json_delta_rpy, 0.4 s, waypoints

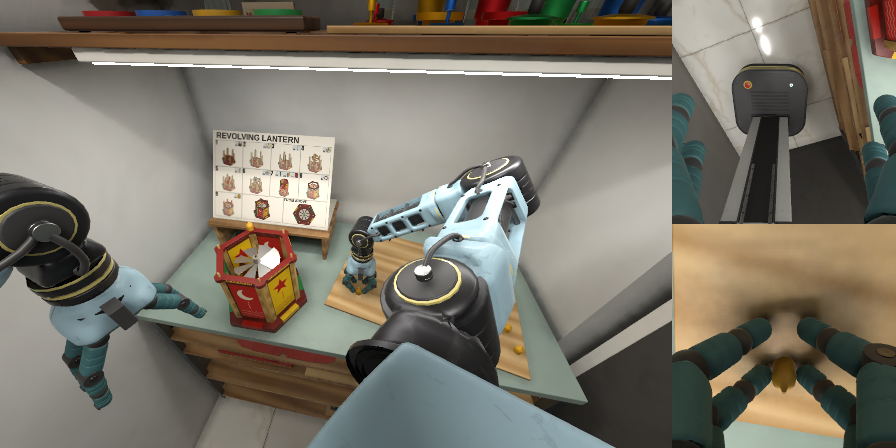R 268 -518 826, 0 -1 -100, -92 -39 0, 16, tips 19 -15 131, 19 16 131, -19 16 131, -19 -17 131. L 403 -81 1115, 0 0 -100, 0 -100 0, 112, tips 19 66 131, 19 -66 131, -19 -66 131, -19 66 131. Base. Head -60 39. Camera 96 -77 1459, 39 -67 -63, -86 -50 0

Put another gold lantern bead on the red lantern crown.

{"right": {"position": {"x": -0.1, "y": -0.3, "z": 7.7}, "grip": 0.12, "thumb": {"thumb_x": 0.0, "thumb_y": 0.7, "thumb_z": 0.0}, "index": {"index_x": 0.0, "index_y": -1.4, "index_z": 0.0}, "middle": {"middle_x": 0.0, "middle_y": -1.4, "middle_z": 0.0}, "ring": {"ring_x": 0.0, "ring_y": 2.3, "ring_z": 0.0}}, "left": {"position": {"x": -0.2, "y": 0.0, "z": 0.1}, "rotation": {"roll": 0.0, "pitch": 0.1, "yaw": 0.0}}, "base": {"forward": 0.1, "left": 0.1, "turn_left": 0.0}, "head": {"pan": 0.1, "tilt": 0.1}}
